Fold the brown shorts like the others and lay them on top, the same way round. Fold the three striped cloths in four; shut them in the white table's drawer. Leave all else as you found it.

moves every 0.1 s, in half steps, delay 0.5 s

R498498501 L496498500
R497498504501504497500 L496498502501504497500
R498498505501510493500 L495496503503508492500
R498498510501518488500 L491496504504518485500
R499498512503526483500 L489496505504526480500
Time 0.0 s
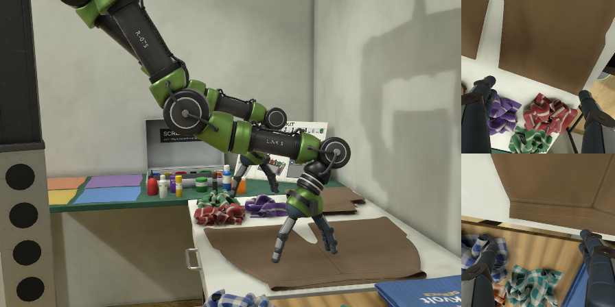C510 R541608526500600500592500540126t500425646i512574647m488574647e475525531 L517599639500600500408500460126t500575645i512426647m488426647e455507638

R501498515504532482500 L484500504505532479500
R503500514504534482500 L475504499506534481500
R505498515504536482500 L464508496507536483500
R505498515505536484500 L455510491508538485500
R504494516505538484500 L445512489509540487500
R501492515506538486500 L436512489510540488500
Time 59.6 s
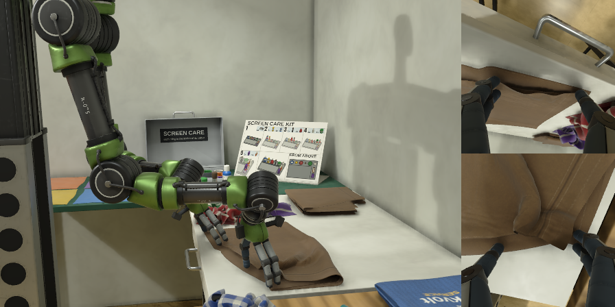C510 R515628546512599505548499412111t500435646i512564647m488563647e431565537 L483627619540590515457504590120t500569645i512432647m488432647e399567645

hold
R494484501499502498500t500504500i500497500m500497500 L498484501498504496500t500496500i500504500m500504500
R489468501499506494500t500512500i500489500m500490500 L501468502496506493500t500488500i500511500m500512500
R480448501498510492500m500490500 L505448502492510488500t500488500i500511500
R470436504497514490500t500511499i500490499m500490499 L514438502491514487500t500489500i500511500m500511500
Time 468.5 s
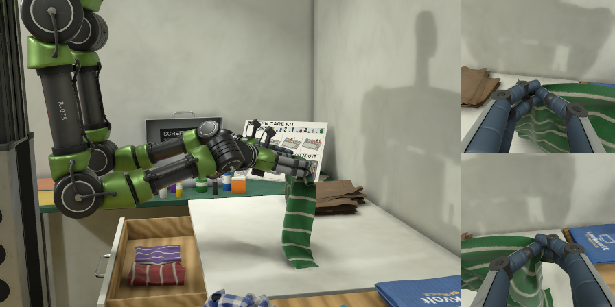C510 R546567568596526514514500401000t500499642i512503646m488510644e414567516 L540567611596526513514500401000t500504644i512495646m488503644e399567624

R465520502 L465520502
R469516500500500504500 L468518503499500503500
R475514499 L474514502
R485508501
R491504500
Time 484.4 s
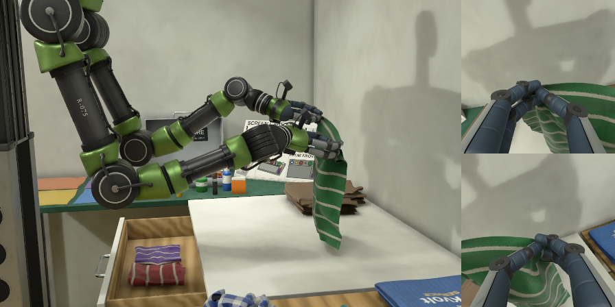C510 R567553570595523521513534407000t500499642i512504646m488510644e434564521 L562538610595523522513534407000t500504644i512496646m488503644e430560621

R497508504490500498500 L497522508489500496500
R497508504490500498500 L497524508489500496500
R497508504490500498500 L496524509490500498500
R497506504491500500500 L495520507490500498500
R496504502493500499500 L496514506
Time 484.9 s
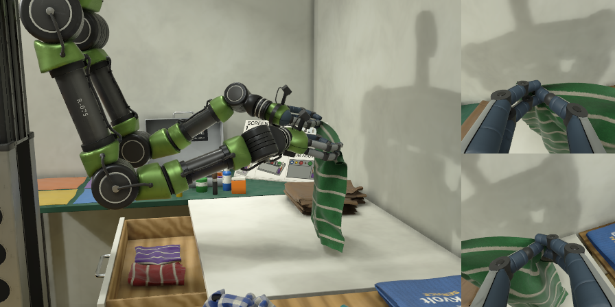C510 R567555570595523520513528405000t500499642i512504646m488510644e434564521 L561542612595524520513529405000t500504644i512496646m488503644e428561622

L497508504
L498504501497500499500
hold
hold
R498498501
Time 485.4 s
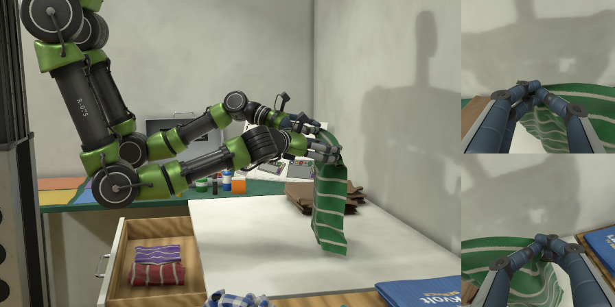C510 R567557571595524519514521403000t500499642i512503646m488510644e434564521 L561548613595524519514521403000t500504644i512495646m488503644e425562623

hold
hold
hold
hold
hold
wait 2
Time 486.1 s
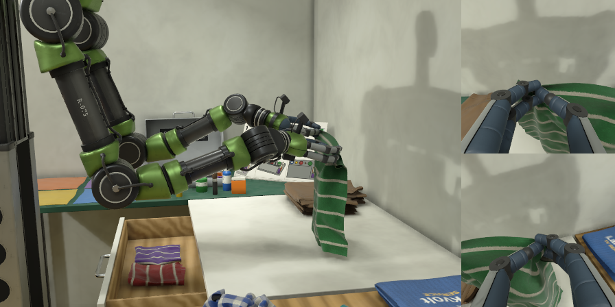C510 R567557571595524518514520403000t500499642i512503646m488510644e434564522 L561549614595524518514519403000t500504644i512495646m488503644e424562623

hold
hold
R497506499 L497504499
R496512500 L496510500
R493522499 L493520499503500501500
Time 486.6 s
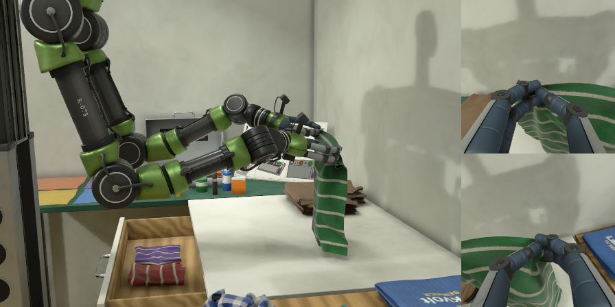C510 R567557571595524518514520403000t500499642i512503646m488510644e434564522 L561549614595524518514519403000t500504644i512495646m488503644e424562623

R491528500 L490526498
R488534499 L486530498
R484534499 L483532497
R480530496 L479530497
R475528495 L476528496
R473524496 L473526496
R470524495 L473522496
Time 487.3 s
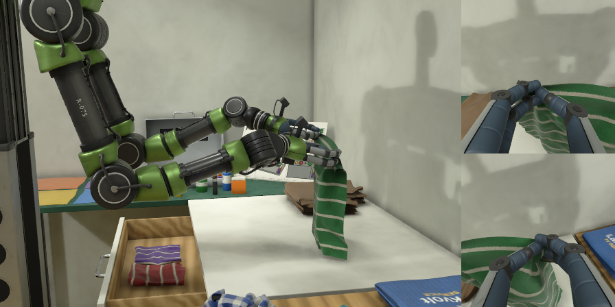C510 R567560571595524518514520403000t500499642i512503646m488510644e433564521 L561551614595524518514519403000t500504644i512495646m488503644e423562623

R470524495501498502500 L470522495
R470522495 L470522495501500502500
R470520495499498503500 L469522496499500503500
R469520496499500503500 L469522496
R468518494497500504500 L469520496499500503500
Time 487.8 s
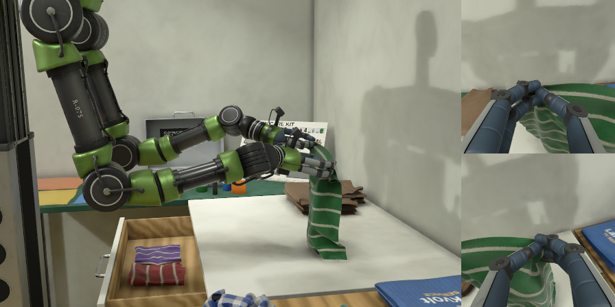C510 R563567571595524518514520403000t500499642i512503646m488510644e429565520 L557558613595524518514520403000t500504644i512495646m488503644e418564623

R468520494 L467520496499500503500
R468516494499500503500 L467518496499500503500
R468518494499500503500 L467520496
R468516494497500504500 L469518496497498504500
R466516495 L469518496
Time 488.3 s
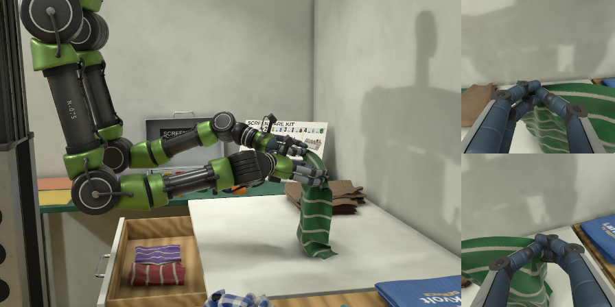C510 R557572570595525519514520403000t500499642i512503646m488510644e423566519 L551563612595525518513520403000t500504644i512495646m488503644e411565623

R467514496496498502500 L467518496496500502500
R467512496496498502500 L466520495496500502500
R468514494 L466520495496500502500
R469512496496500502500 L467516496496500502500
R471510496497500504500 L471514496496500502500
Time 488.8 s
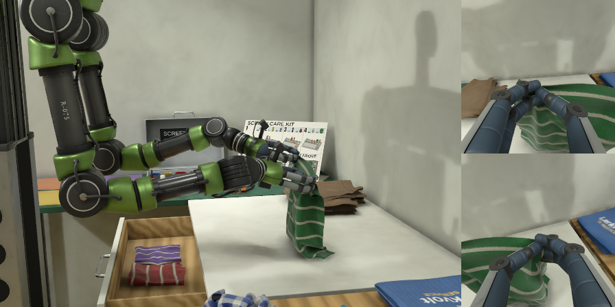C510 R551576568594527519514519403000t500499642i512503646m488510644e417567517 L545568611595527518513519403000t500504644i512495646m488503644e405566623

R476508496 L477510498
L484508499
R490502498498500501500
hold
hold
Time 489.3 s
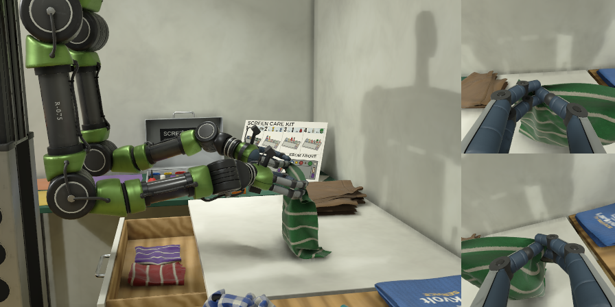C510 R544579567594529519514517402000t500499642i512503646m488510644e411567515 L538572610594529518513517402000t500504644i512495646m488503644e398567624

hold
hold
hold
hold
hold
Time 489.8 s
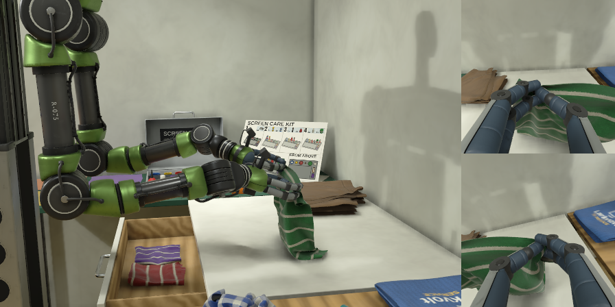C510 R541580567593531518514516402000t500499642i512503646m488510644e409567515 L535574610594530517513516402000t500504644i512495646m488503644e395567624

R497492499 L496490500
R493484499 L493482499
R488472499501500497500 L490472498
R486466498 L485466496502500499500
R483460497503500496500 L482462496
R481460498 L480460496
R479462497503500496500 L479460497501498497500
R477462498 L477460498
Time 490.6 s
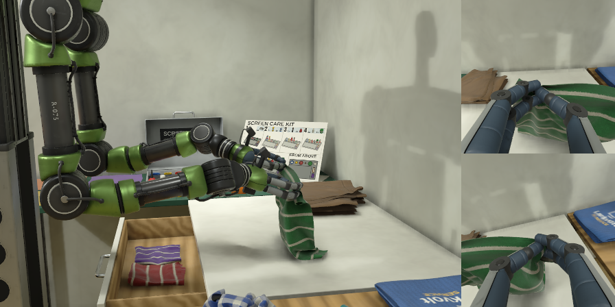C510 R541579567593531518514516402000t500499642i512503646m488510644e409567515 L535572610594530517513516402000t500504644i512495646m488503644e395567624

R476464496 L476462496503500496500
R474466497501502497500 L475462495
R473468496 L473464496
R471470496504500498500 L470464495502500499500
R470470495 L469466496503498501500
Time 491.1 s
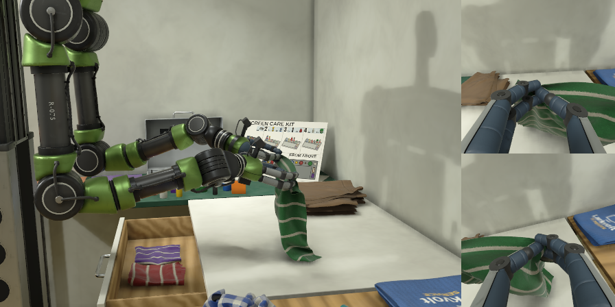C510 R538572566594529519514517402000t500499642i512503646m488510644e406567514 L532565609594529518513517402000t500504644i512495646m488503644e394567624

R467472496504500500500 L469466496
R466474495503500501500 L469468496504500500500
R465476497503500501500 L466470495504500500500
R464478496503500501500 L463472494
R462478496503500501500 L463474494504500503500
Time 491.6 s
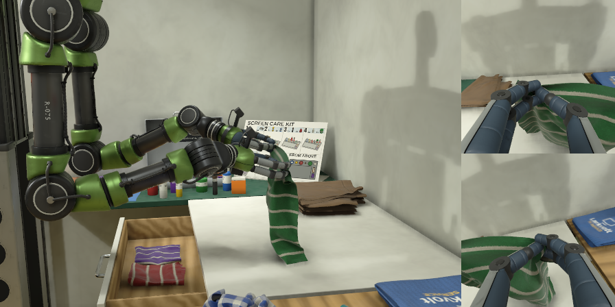C510 R533565566594527518514517402000t500499642i512503646m488510644e402567512 L527558608594528518514518402000t500504644i512495646m488503644e391567624

R462480495504500503500 L462474495
R462482496 L463476494504500503500
R467484496503500501500 L466480495
R473488496 L473484496
R483492497502500499500 L481490498502500499500
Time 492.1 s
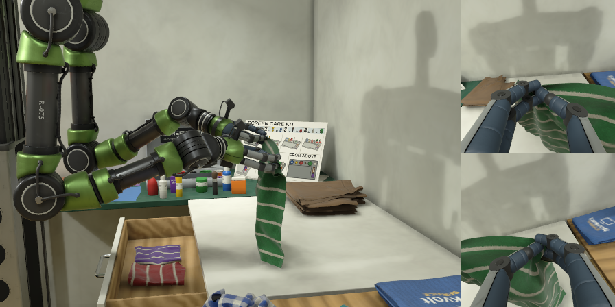C510 R527561565594528519514520403000t500499642i512503646m488510644e396566510 L521552607594528519514520403000t500504644i512495646m488503644e387567625

R490496498
hold
hold
hold
hold
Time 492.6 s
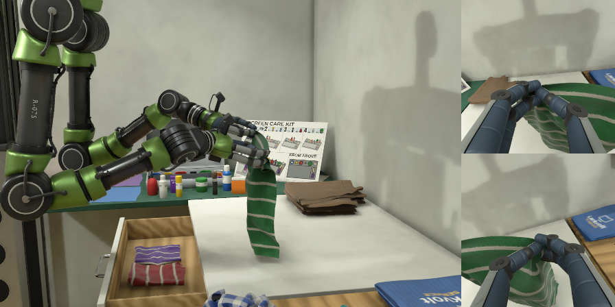C510 R519557564594528520514522403000t500499642i512503646m488510644e390565508 L513547606594529520514522403000t500504644i512495646m488503644e384567626

hold
hold
hold
hold
hold
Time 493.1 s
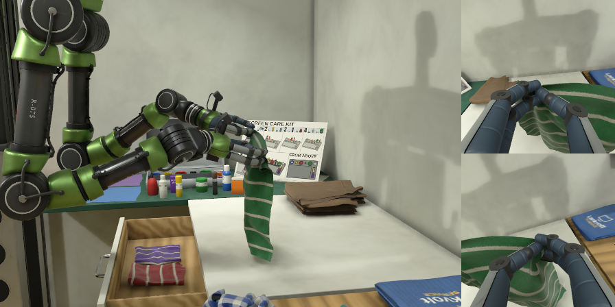C510 R518556564594528520514522404000t500499642i512503646m488510644e389565508 L512546606594529520514522403000t500504644i512495646m488503644e383566626

hold
hold
hold
hold
hold
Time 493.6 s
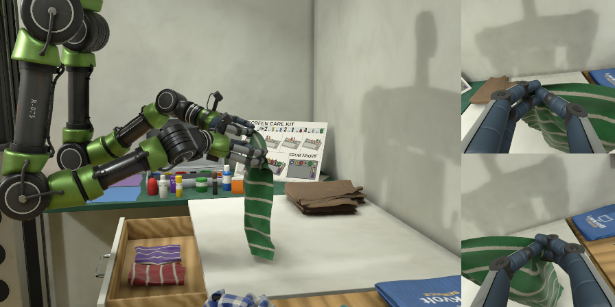C510 R518556564594528520514522404000t500499642i512503646m488510644e389565508 L512546606594529520514522403000t500504644i512495646m488503644e383566626

hold
R497506499501500502500 L498506501
R500512500 L500512500
R502522499499500503500 L503522501501498502500
R504526500499498503500 L505528502
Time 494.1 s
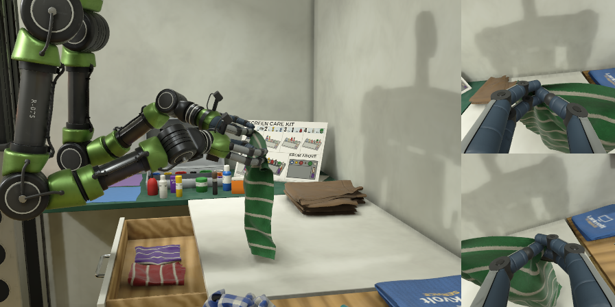C510 R518556564594528520514522404000t500499642i512503646m488510644e389565508 L512546606594529520514522403000t500504644i512495646m488503644e383566626

R509528500500498504500 L510530502499498503500
R513528503500498504500 L513530503499500503500
R517526503498500505500 L517528503500500504500
R521526503 L522524504500500504500
R524522504497500504500 L524522504
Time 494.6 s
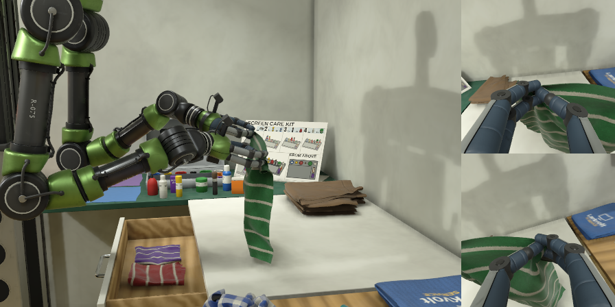C510 R519558564594529520514523404000t500499642i512503646m488510644e389565508 L513548606594529520514523404000t500504644i512495646m488503644e382566626

R527520504497498504500 L527520504497498504500
R526518503498498505500 L527520504497498504500
R526518503498498505500 L527522504496498506500
R526518503498500505500 L526520503
R527518504498500505500 L527520504498500505500
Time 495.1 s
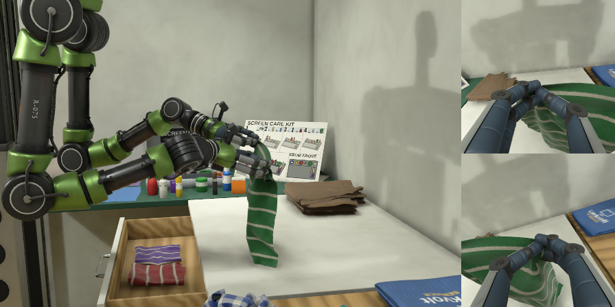C510 R522564564593532520513522403000t500499642i512503646m488510644e392565509 L516555607593532521514523404000t500504644i512495646m488503644e384567626

R529516504496500506500 L527518504498500505500
R529516504496498506500 L527518504496498506500
R529514504 L527518504
R526516503498498505500 L527520504496498504500
R526514503496498504500 L527520504496500504500
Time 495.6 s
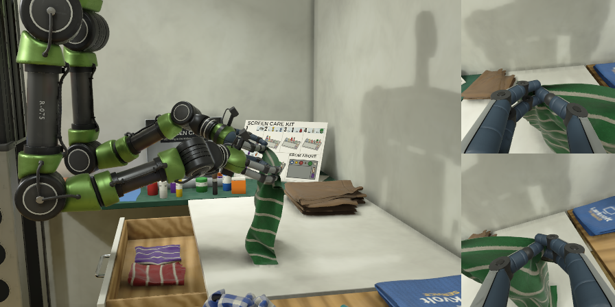C510 R528569565591535521514521403000t500499642i512503646m488510644e398566511 L522559608591535521514521403000t500504644i512495646m488503644e389567625

R526516503496500504500 L525520505496500504500
R526516503496500504500 L525520505496500504500
R526516503496500504500 L525522505496498504500
R526516503494498505500 L524522504496498504500
R524516504494498505500 L524522504496498504500
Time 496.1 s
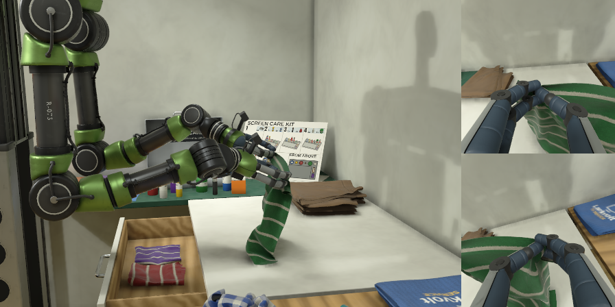C510 R534573566590539521514520403000t500499642i512503646m488510644e404567513 L528564609590539521514520403000t500504644i512495646m488503644e395567624

R524516504 L524522504496500504500
R524514504496500504500 L524522504496500504500
R520514504496500504500 L521518505497500504500
R516510501 L515514504497500504500
R507506501 L508510503
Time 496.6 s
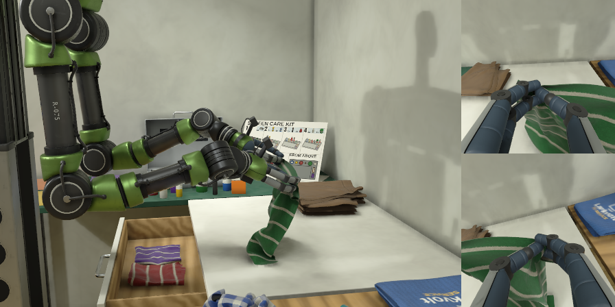C510 R540576567588543520514517402000t500499642i512503646m488510644e411567515 L534569610588543520514517402000t500504644i512495646m488503644e400567623

hold
hold
hold
hold
hold
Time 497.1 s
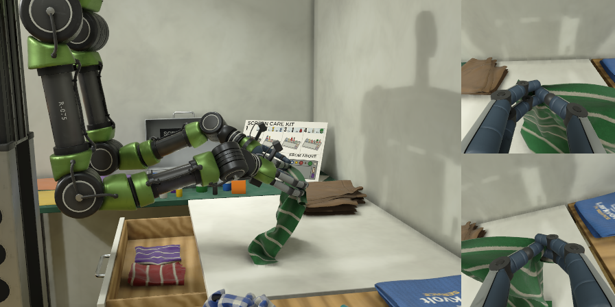C510 R545580567587546519514514402000t500499642i512503646m488510644e416567517 L539573610587546519514515402000t500504644i512495646m488503644e405566623

R507496501498500501500 L507498501
R519494502 L517496503
R531492504 L531494504497500499500
R541492506497500499500 L540494504
R547490505496500500500 L546494506496500500500
R550490506 L547496505496500500500
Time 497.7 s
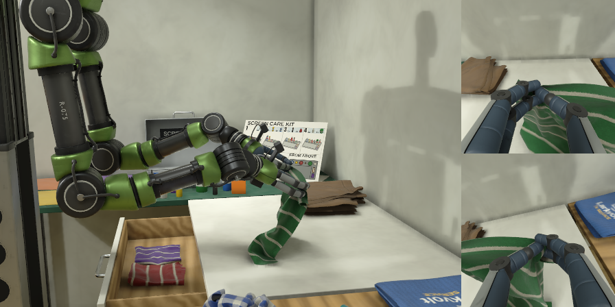C510 R545580567587546519514514402000t500499642i512503646m488510644e417567517 L540574611586547519514514402000t500504644i512495646m488503644e405566623

R548490507496498500500 L548496507
R548492507 L548498507496500497500
R548492507497500499500 L548496507496500497500
R550492506497500499500 L548498507
R550494506 L548498507497500499500
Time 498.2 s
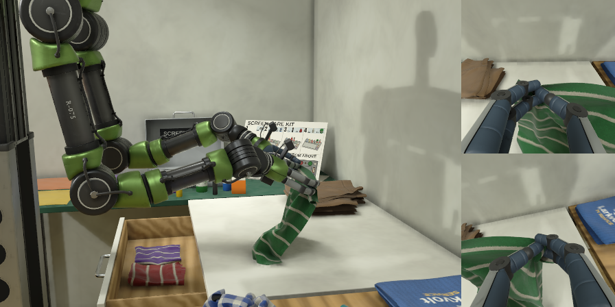C510 R553579568587547518514512402000t500499642i512503646m488510644e423566519 L547573611587547518514512402000t500504644i512495646m488503644e411565623

R550494506496500500500 L548500507497500499500
R548496507 L549500509
R547496505496500500500 L548500507496500500500
R540496504497500499500 L542500508
R531496504497500499500 L532500506
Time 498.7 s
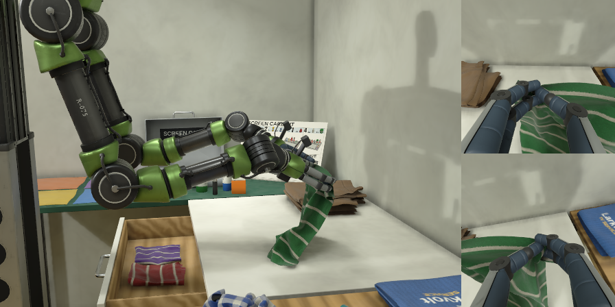C510 R563578570586547517514510402000t500499642i512503646m488510644e434564521 L557573613587546517514510401000t500504644i512495646m488503644e421563623

R519498502 L517500503
L507498501
R500498500
hold
hold
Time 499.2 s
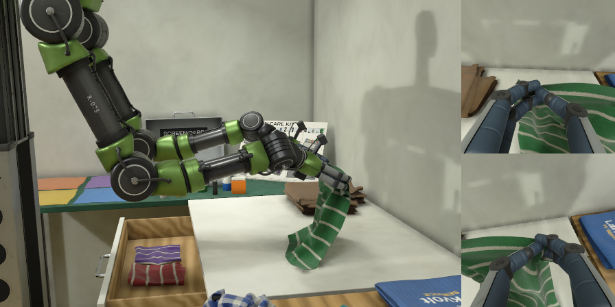C510 R574577571587547516514508401000t500499642i512503646m488510644e444560524 L568574615587547516514507401000t500504644i512495646m488503644e431560624

hold
hold
hold
hold
R500502500 L500502500
R504508500 L504510500498500501500
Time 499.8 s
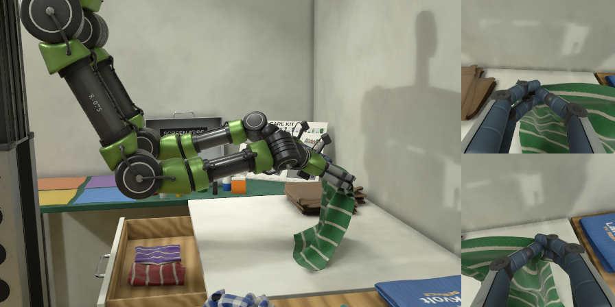C510 R576577572587547516514507401000t500499642i512503646m488510644e447559524 L570574615587547516514507401000t500504644i512495646m488503644e433558624

R512514501498500501500 L512518501
R518518500496500502500 L517522503496500502500
R521520501 L519526502496500502500
R519522502496500502500 L519528502496500502500
R518522500496500502500 L518528500496498502500
R518522500496500502500 L517526503496498502500
R516524501496500502500 L516528501496500502500
R516524501495500503500 L516528501496500502500
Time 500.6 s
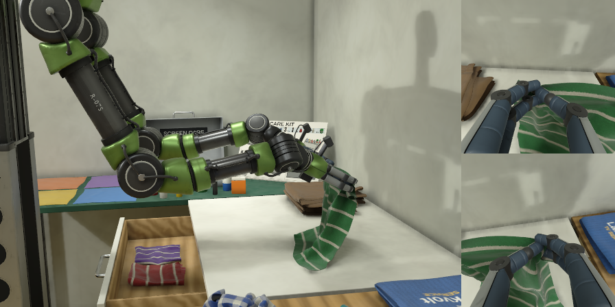C510 R578579572586548516514506401000t500499642i512503646m488510644e448558525 L572576615587548515514506401000t500504644i512495646m488503644e435558624

R516524501 L516530501496500502500
R515524499497500504500 L514530502497500504500
R515526499497500504500 L514530502497500504500
R515524499 L516528501497500504500
R513526500496500502500 L515530499496500502500
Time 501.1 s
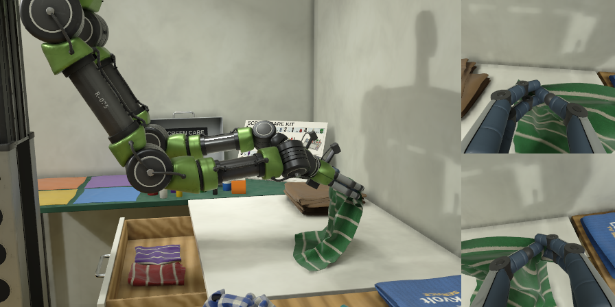C510 R582584572586549514514504401000t500499642i512503646m488510644e453556526 L576583615586549514514504401000t500504644i512495646m488503644e439555624

R513524500496500502500 L515528499496500502500
R511522499496500502500 L511526499
R507518501 L507520501
R504510500498500501500 L503510501
hold
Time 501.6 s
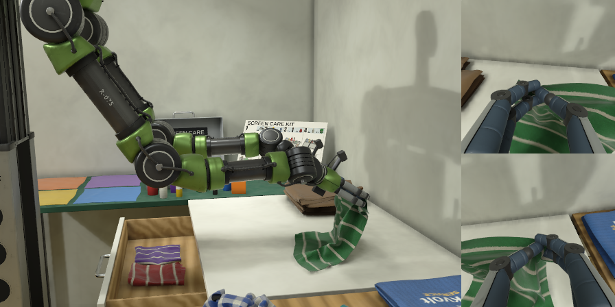C510 R586590572585551513514502401000t500499642i512503646m488510644e457553527 L580589615585552513514502401000t500504644i512495646m488503644e444553625

L497500499
hold
hold
hold
R490500498500502500500 L493500499
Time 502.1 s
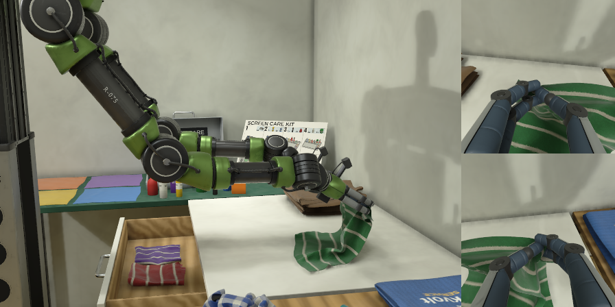C510 R589595572584552512514500401000t500499642i512503646m488510644e461551527 L583594615584553512514500401000t500504644i512495646m488503644e448550625

R485502496 L488502499499502498500
R476506496501504497500 L483508497499504498500
R470510495500504496500 L478510496500506496500
R466512495501506493500 L475512495500506496500
R465514493 L473512496502506495500
R465514493502506495500 L473516496500506496500
R466516495500506496500 L473516496502506495500
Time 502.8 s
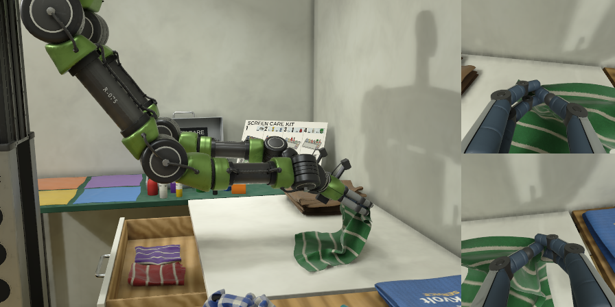C510 R588595572584553511513500401000t500499642i512503646m488510644e460551527 L582595615584552512514500401000t500504644i512495646m488503644e447550625

R466520495500506496500 L475518495499504494500
R469518496499504494500 L473518496
R468520494501502493500 L475520495499502494500
R470520493501502493500 L475520495502504495500
R470522493500504496500 L475522495502504495500
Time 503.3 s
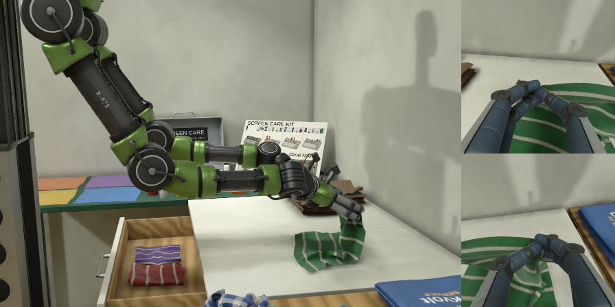C510 R582598571586550509510500401000t500499642i512503646m488510644e453556526 L578598614586550509510500400000t500504644i512495646m488503644e443553625

R470522495500504496500 L475522495502504495500
R470524495500504496500 L474524497500502496500
R470524495499504494500 L474524497499502494500
R471524496499502494500 L476522496499502494500
R471522496501502493500 L475522495502504495500
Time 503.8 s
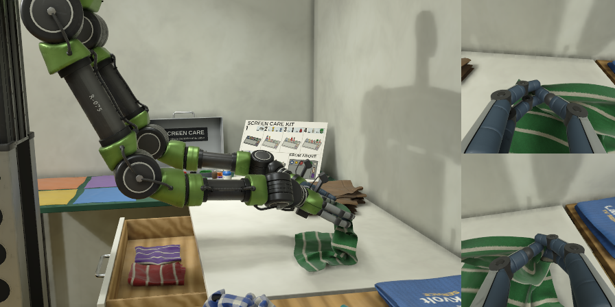C510 R575603569589546506507500400000t500499642i512503646m488510644e446559525 L572603613588546506507500400000t500504644i512495646m488503644e438556625

R471524496502502495500 L475522495502504495500
R471524496500504496500 L475522495
R471522496 L476522496500502496500
R470522495500504496500 L476524496500502496500
R470522495 L473524496500502496500
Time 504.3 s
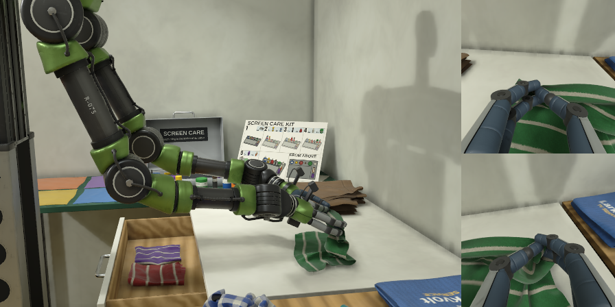C510 R570608568590543504505500400000t500499642i512503646m488510644e440561524 L568608612590543504505499400000t500504644i512495646m488503644e434558625

R471522496500502496500 L473522496500504496500
R471522496500502496500 L475522495
R471522496 L476522496500502496500
R471522496500502496500 L476524496500502496500
R471524496 L474522497
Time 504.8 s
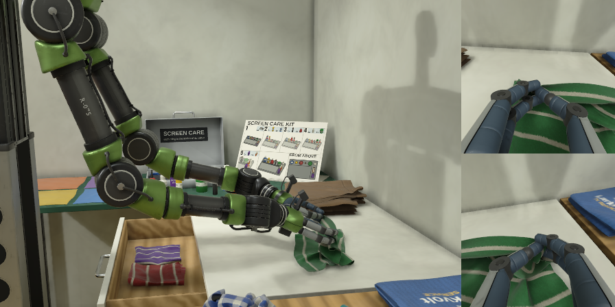C510 R565613568592540502503500400000t500499642i512503646m488510644e436563523 L564612611591540503503500400000t500504644i512495646m488503644e431559625

R469524496500504496500 L476522496501504497500
R470522495 L476522496501502497500
R471522496500504496500 L476524496500502496500
R473522496 L474522497500502496500
R476520496 L479520497
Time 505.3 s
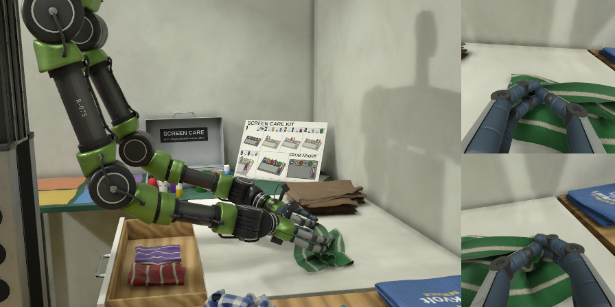C510 R559618567593537501501500400000t500499642i512503646m488510644e432564522 L558618610593538501501499400000t500504644i512495646m488503644e428561625

R480516496499502498500 L481516498501502497500
R486508498
hold
hold
L497498499
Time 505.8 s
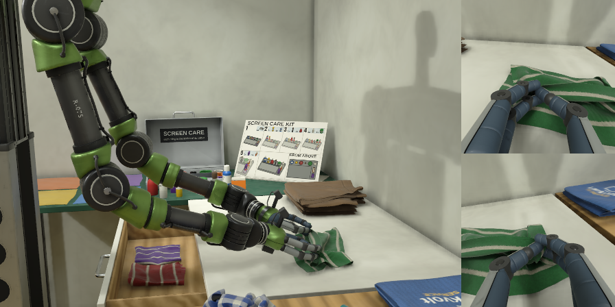C510 R553623566594535499499500400000t500499642i512503646m488510644e428565522 L553623610594535499499500400000t500504644i512495646m488503644e426561625

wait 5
L500496500
hold
hold
hold
R496498500 L493498499
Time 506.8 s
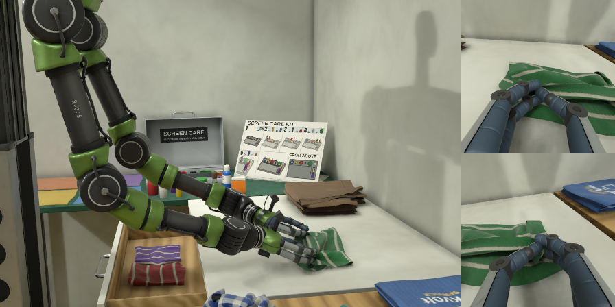C510 R551625566594535498498500400000t500499642i512503646m488510644e427565521 L552625609594534499499500400000t500504644i512495646m488503644e425562625

R491498500501500497500 L489498501499500498500
R486500498 L484500499
R481500498500500496500 L480498501500500496500
R479498497500500496500 L478500500500500496500
R478498500500500496500 L476500501500500496500
R479498499500500496500 L480498501500500496500
R484500499 L482498500
L489500501501500497500
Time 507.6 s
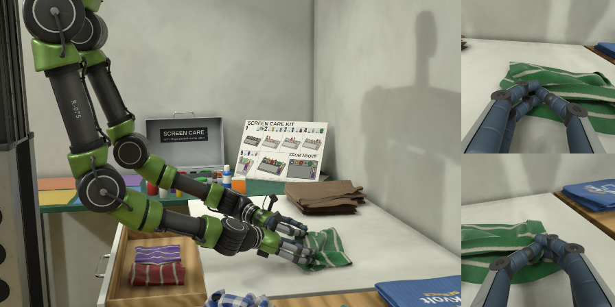C510 R550625566594534498498500400000t500499642i512503646m488510644e426565521 L551625609594534498498500400000t500504644i512495646m488503644e424562625

R496498500
hold
hold
hold
Lt500472481m500518488
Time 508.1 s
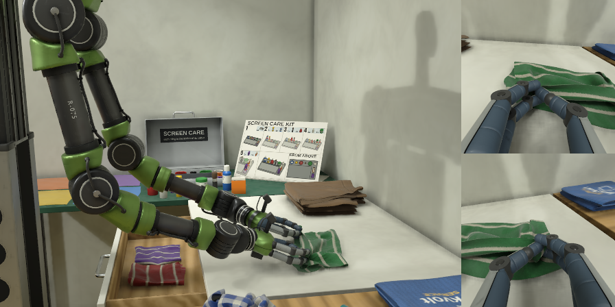C510 R546625566595531498498500400000t500499642i512503646m488510644e423566520 L546625609595532498498499400000t500504644i512495646m488503644e419563625

Rt500514491i500486492m500488495 Lt500482488i500516491m500509493
Rt500494500i500504498m500501500 L497498499t500502498i500498498m500490500
Rt500480504i500516501m500510503 Lt500516501i500485500m500478502
Rt500478504i500519501m500512503 Lt500519502i500485500
Rt500481503i500517502m500512502 Lt500517503i500486502m500483503
Rt500493501i500507501m500505501 Lt500507501i500493501m500492501
Li500498500
Rm500499500
